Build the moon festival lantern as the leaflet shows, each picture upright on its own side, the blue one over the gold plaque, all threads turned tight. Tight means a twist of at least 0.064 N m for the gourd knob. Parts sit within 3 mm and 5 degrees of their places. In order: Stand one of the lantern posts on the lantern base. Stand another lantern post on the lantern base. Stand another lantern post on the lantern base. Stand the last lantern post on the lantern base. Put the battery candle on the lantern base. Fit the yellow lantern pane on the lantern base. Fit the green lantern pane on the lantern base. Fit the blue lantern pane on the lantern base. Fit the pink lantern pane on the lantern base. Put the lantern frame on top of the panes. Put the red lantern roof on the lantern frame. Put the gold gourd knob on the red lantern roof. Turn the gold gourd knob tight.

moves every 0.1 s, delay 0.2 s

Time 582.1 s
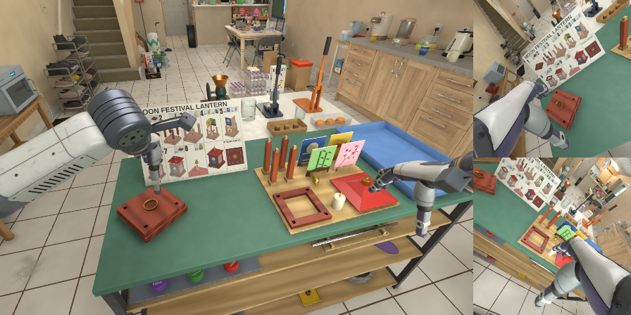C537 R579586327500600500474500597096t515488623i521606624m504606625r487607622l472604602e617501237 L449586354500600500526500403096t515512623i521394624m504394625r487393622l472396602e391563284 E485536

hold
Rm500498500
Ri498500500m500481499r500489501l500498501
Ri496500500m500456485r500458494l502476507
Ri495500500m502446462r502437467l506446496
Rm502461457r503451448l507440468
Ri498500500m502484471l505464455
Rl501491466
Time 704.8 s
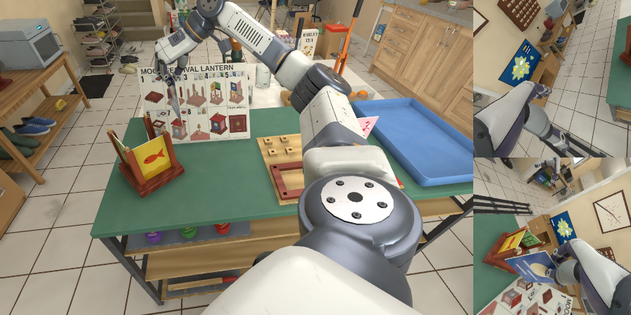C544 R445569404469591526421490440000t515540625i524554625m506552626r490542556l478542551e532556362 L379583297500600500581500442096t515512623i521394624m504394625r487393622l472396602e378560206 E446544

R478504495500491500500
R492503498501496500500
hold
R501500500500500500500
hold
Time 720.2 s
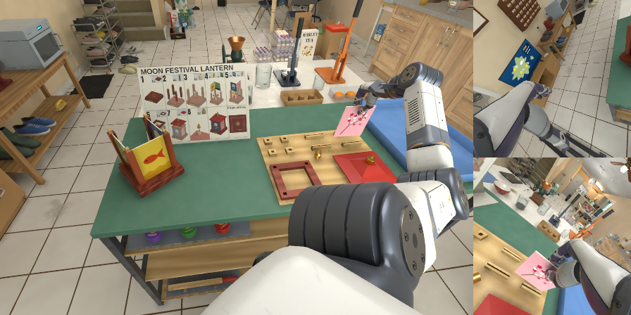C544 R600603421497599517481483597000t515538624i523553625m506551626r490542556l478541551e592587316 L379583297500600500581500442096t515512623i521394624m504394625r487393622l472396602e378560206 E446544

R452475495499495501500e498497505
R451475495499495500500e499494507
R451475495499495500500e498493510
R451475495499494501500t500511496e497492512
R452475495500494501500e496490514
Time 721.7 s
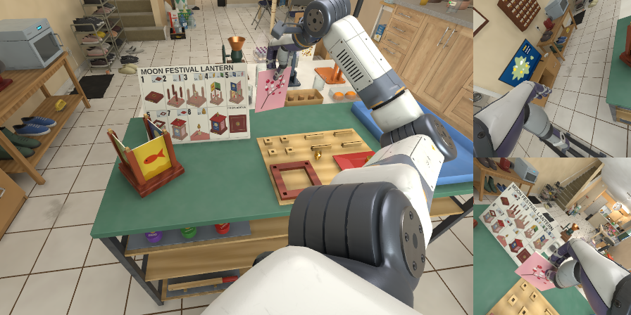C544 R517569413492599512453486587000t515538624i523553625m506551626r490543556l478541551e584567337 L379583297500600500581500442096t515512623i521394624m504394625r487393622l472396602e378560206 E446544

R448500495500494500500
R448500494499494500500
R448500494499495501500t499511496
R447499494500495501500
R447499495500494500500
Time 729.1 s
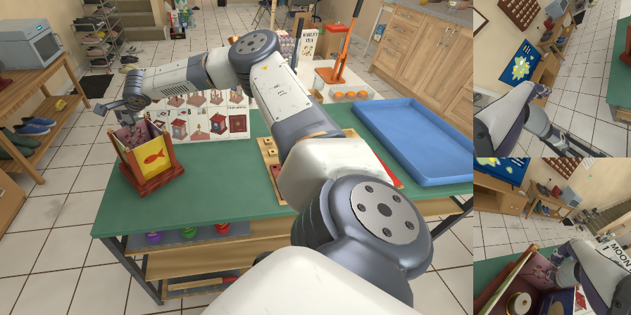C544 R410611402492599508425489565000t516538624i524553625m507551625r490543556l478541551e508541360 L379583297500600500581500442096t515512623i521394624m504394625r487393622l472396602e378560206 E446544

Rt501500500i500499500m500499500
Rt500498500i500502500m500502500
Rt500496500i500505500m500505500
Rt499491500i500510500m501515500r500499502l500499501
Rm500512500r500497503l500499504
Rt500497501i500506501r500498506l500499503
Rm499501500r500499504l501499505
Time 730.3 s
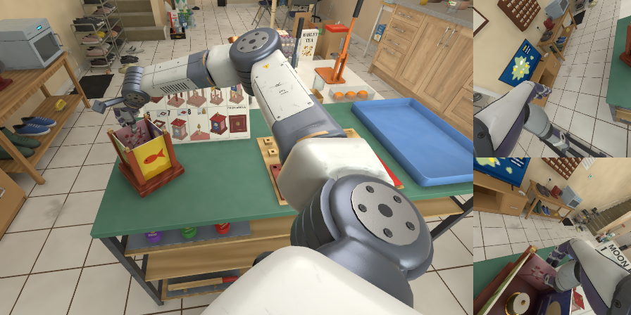C544 R410604402492599508425489565032t515524625i524570626m507571625r490540564l479539559e509539360 L379583297500600500581500442096t515512623i521394624m504394625r487393622l472396602e378560206 E446544

R515473499500502500500r500500502
R528486498500504499500t500498500
R541494498499506499500
R551499498499507499500
R554501498499508499500e547502500
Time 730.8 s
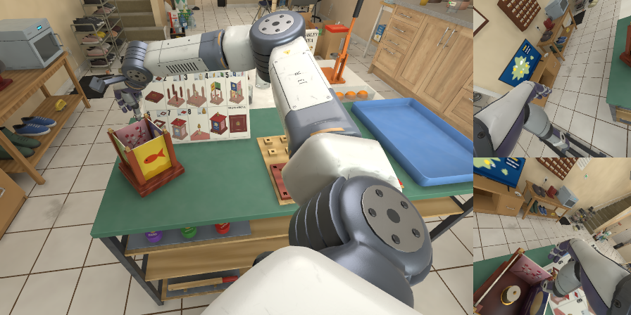C544 R421594401493599508429489569046t515516624i524577626m507577625r490540566l479539560e522533360 L379583297500600500581500442096t515512623i521394624m504394625r487393622l472396602e378560206 E446544

R553500497498508499500e547504497
R553500496498508499500
R553501497499507499500
R553500498499508499500
R554500498498508499500
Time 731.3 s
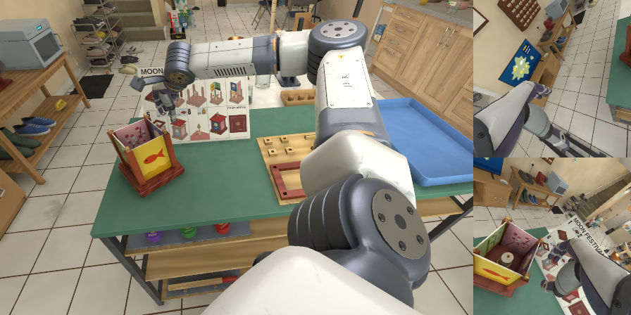C544 R453594399495600507441491580046t515516624i524577626m507577625r490540566l479539560e549537358 L379583297500600500581500442096t515512623i521394624m504394625r487393622l472396602e378560206 E446544

R553500497498508499500
R554500497498508498500
R553500497499507498500
R553503498499507499500
R553507498498508499500
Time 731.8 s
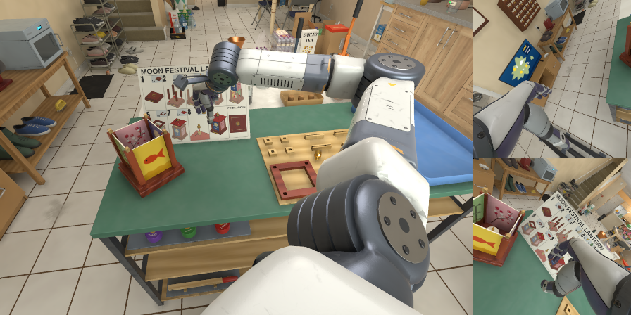C544 R479594398497600505452494587046t515516624i524577626m507577625r490540566l479539560e572550349 L379583297500600500581500442096t515512623i521394624m504394625r487393622l472396602e378560206 E446544

R551514498498508499500
R548523497499507499500
R546530498499506499500e526522469
R545534498499506499500e524520468
R543534498499507500500e520518469
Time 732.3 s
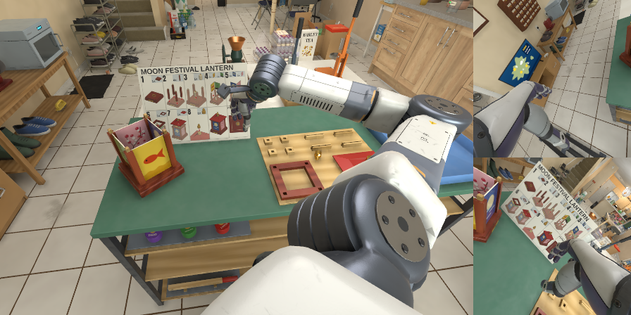C544 R506603396499600503464497593046t515516624i524577626m507577625r490540566l479539560e589563333 L379583297500600500581500442096t515512623i521394624m504394625r487393622l472396602e378560206 E446544

R543535497499507500500e518515469
R543534498499506499500e516513470
R544535498499506499500e514510471
R543535498499507500500e512510472
R542534498499506500500e510510473
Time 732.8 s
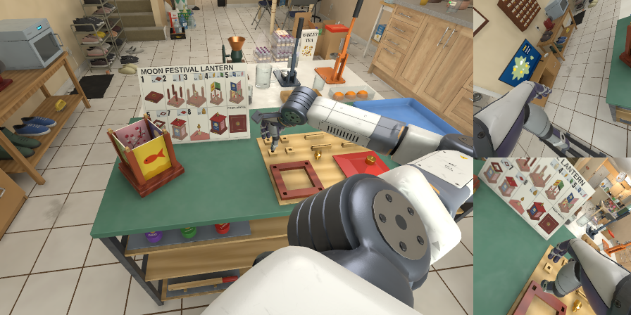C544 R530622395500600501475499597046t515516624i524577626m507577625r490540566l479539560e599571316 L379583297500600500581500442096t515512623i521394624m504394625r487393622l472396602e378560206 E446544

R537529498499505500500
R528521498499504500500
R516512499
R506505500500501500500
hold
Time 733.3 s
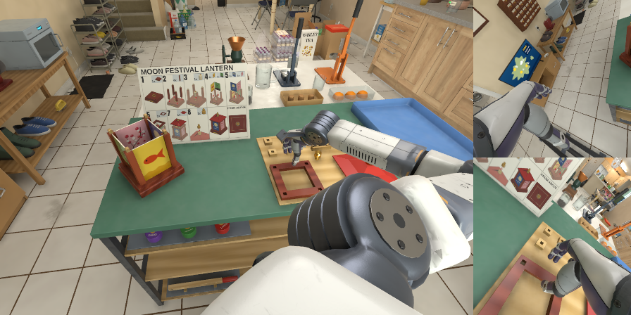C544 R546635394500600500483500599046t515516624i524577626m507577625r490540566l479539560e602574306 L379583297500600500581500442096t515512623i521394624m504394625r487393622l472396602e378560206 E446544

hold
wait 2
R500504500
R499510500
R499518500500501500500
R500522500e496510501
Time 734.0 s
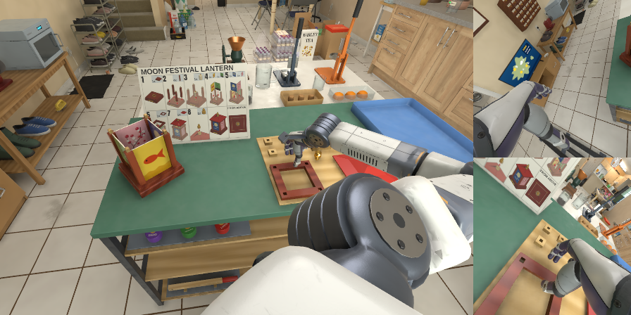C544 R547638394500600500484500599046t515516624i524577626m507577625r490540566l479539560e602574306 L379583297500600500581500442096t515512623i521394624m504394625r487393622l472396602e378560206 E446544

R500519500
R500512501501500500500
R500506500
hold
hold
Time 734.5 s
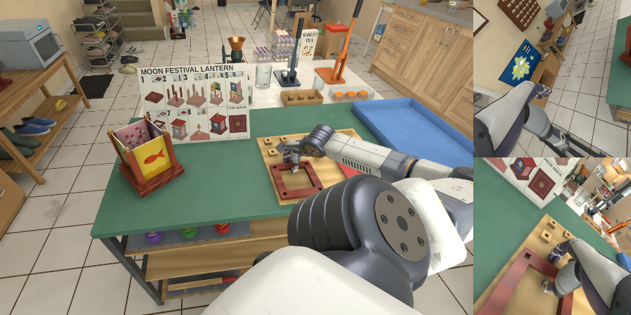C544 R547646394500600500485500599046t515516624i524577626m507577625r490540566l479539560e601578306 L379583297500600500581500442096t515512623i521394624m504394625r487393622l472396602e378560206 E446544

Rt500506500i500493500m500494500
Rt500512500i500487500m500488500
Rt500512500i500487500m500488500
Rt500512500i499493500m500490500
R500501501t500504500i499498500
Rt501506498i499495499m499497499
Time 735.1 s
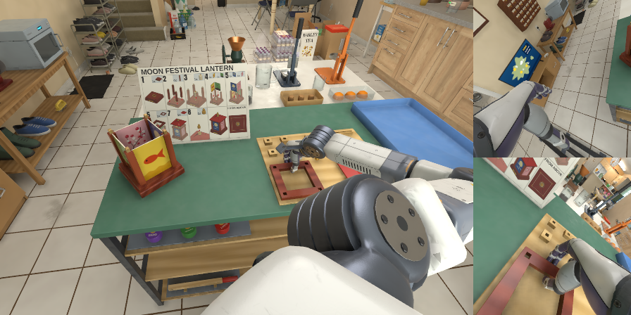C544 R547646394500600500485500599025t515526625i524565626m507566626r490540566l479539560e601578307 L379583297500600500581500442096t515512623i521394624m504394625r487393622l472396602e378560206 E446544

Rt502519494i499489497m499492496r500500498l500500498
Rt503530488i498484494m499487493r500500497l501500497
R500500500t504533487i498483494m499486493r500500497
R500494500t504534486i497482493m499484493r500500497l501501497
R500486500r500500497
R500482500t503533486m500485493r500500497l500500498
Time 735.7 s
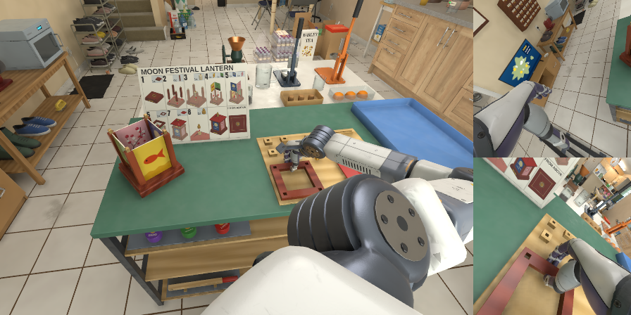C544 R547645394500600500485500599020t515528624i524563626m506563625r490540563l479539557e601577306 L379583297500600500581500442096t515512623i521394624m504394625r487393622l472396602e378560206 E446544

R500482500t503532487i498483494m500486494r500500497l500500498
R499489500t503530488i498484494m500487494l500500498
Rt503529489i498485495m500488495r500501498l500501498
Rt502528490l500501498
Rt502527490i499486495m499489495r499501498
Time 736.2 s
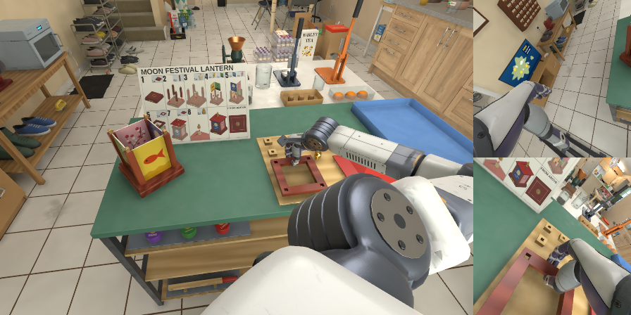C544 R547638394500600501485499599020t515528624i523563625m506563625r490540558l479540553e602575306 L379583297500600500581500442096t515512623i521394624m504394625r487393622l472396602e378560206 E446544

R499498500t502526491i499487496m499489496r499501499l500501499
R493495500t502525491l500501499
R485490501499498500500r500502499e496501509
R471483502499496500500t502524492i498488496m499489496
R459476502499495500500t502523492
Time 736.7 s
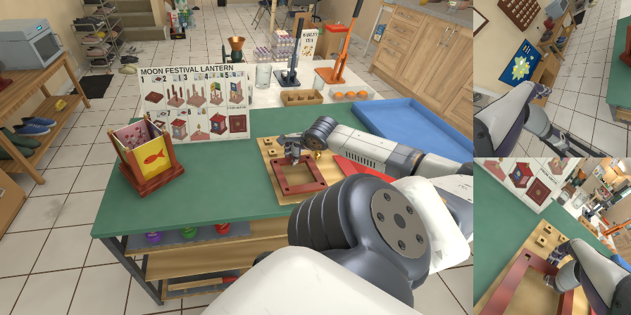C544 R544637394500600500484500599020t514528624i525563626m507563625r490542557l478542551e601575308 L379583297500600500581500442096t515512623i521394624m504394625r487393622l472396602e378560206 E446544

R453472502499494499500
R452471503499494499500m500490496e484490534
R452472503500494500500t503525492m500489496
R452472503500493500500t503526491i497488496m499489495
R452472502499493500500
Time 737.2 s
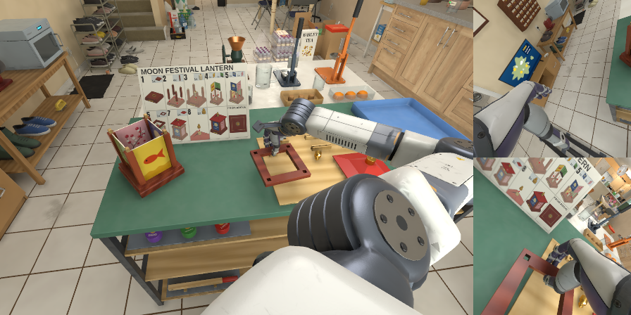C544 R520622396500600500473500596021t514527624i525562625m507563625r490543556l478542551e594570324 L379583297500600500581500442096t515512623i521394624m504394625r487393622l472396602e378560206 E446544

R453471503499494500500
R452471503499494500500t504527490i498487495
R452472502499494500500t504529489i498486495m500488495
R452472502500494500500
R453472503500494500500t504530489i498485495
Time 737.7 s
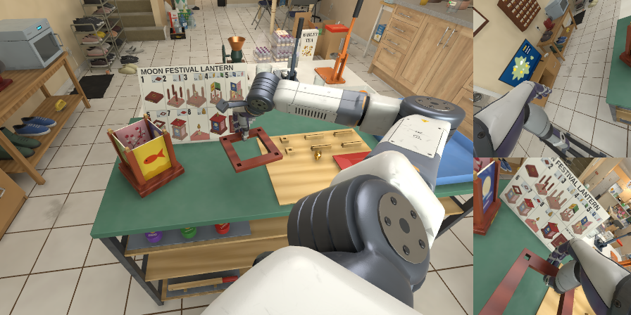C544 R496609397501600499463501593020t514527624i523562625m506563625r490543556l478542551e580556342 L379583297500600500581500442096t515512623i521394624m504394625r487393622l472396602e378560206 E446544

R452471503499494500500
R452472502499494500500
R451477502500493500500t503529489i498486495
R449481503500493501500
R447488503500493500500t503528490i498487496
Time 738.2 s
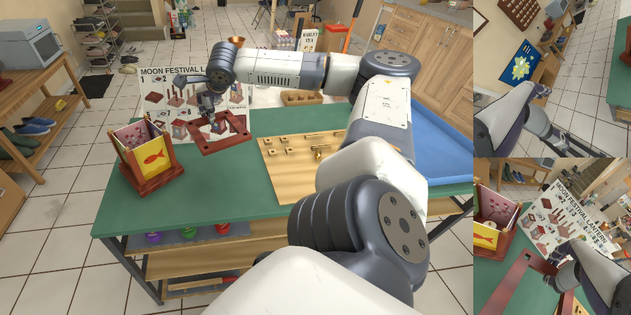C544 R468593399501600498451502587020t515527624i524562625m507563625r490543556l478542551e560542355 L379583297500600500581500442096t515512623i521394624m504394625r487393622l472396602e378560206 E446544

R446494503500493500500e452479510
R446499503499493500500
R447499503500493500500t503527491m499489496
R447500502500493500500t503526491
R448499503500493501500
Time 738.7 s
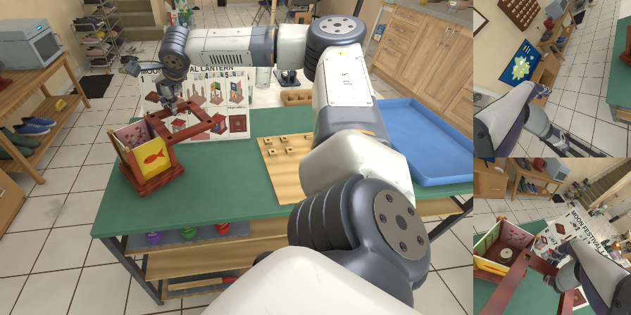C544 R442590400501600498441503581020t515527624i524562626m507563625r490543556l478542551e533533360 L379583297500600500581500442096t515512623i521394624m504394625r487393622l472396602e378560206 E446544

R448500503500494500500i498488496m499490496e448497496
R451502503500494500500
R460506502500495500500
R474510502500496500500
R488511501
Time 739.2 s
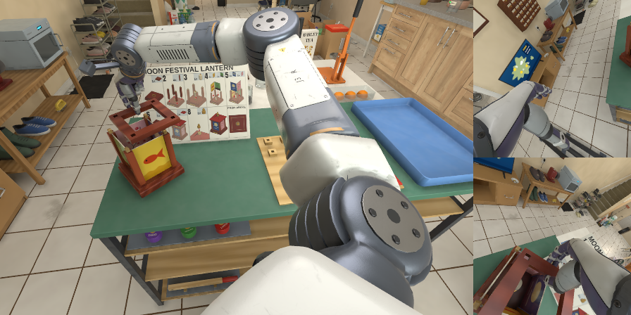C544 R414591402502600497432503573021t514527624i523563626m506563625r490543556l478542551e507533358 L379583297500600500581500442096t515512623i521394624m504394625r487393622l472396602e378560206 E446544

R497510501
R501507500
R501504500
R500502500
hold
